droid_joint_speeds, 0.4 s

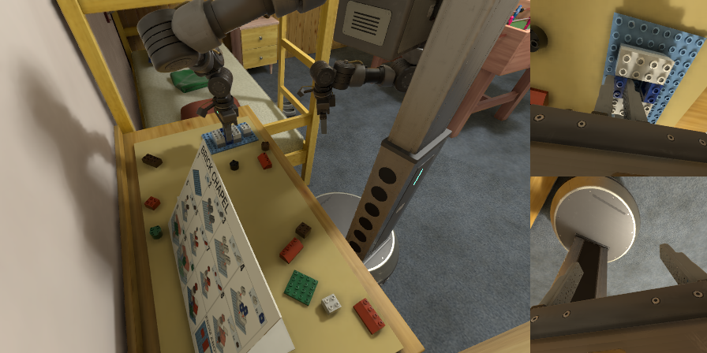R joints -2 -4 -53 97 -9 -110 20, 230 16 21, -11 -14 -98, 67 -74 3, 110. L joints 56 58 -96 105 -60 -26 28, 370 391 55, 0 0 -100, 97 -24 0, 14. Torso joints 856. Base. Camera -339 788 665, 54 -43 -72, -64 -77 -1

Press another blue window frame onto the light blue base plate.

[0.00, -0.01, 0.00, -0.01, 0.00, 0.00, 0.00, 0.00, -0.04, -0.02, 0.00, -0.07, 0.06, 0.01, -0.06, 1.00, -0.001, 0.000, 0.000, 0.000]
